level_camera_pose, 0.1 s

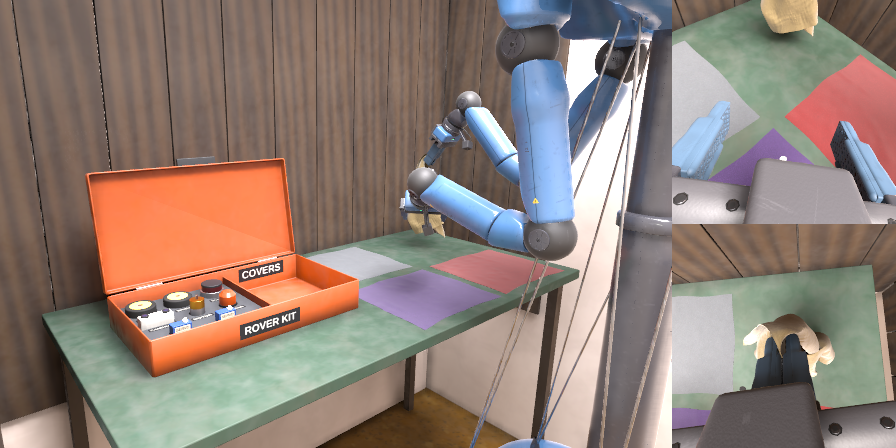R 313 181 1631, -41 82 40, 70 1 71, 6. L 249 301 1336, 19 53 83, 98 0 -22, 94. Base. Camera 492, 0 24 97, 100 -1 0
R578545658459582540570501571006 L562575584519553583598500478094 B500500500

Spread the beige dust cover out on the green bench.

R579537658453576545569501572000
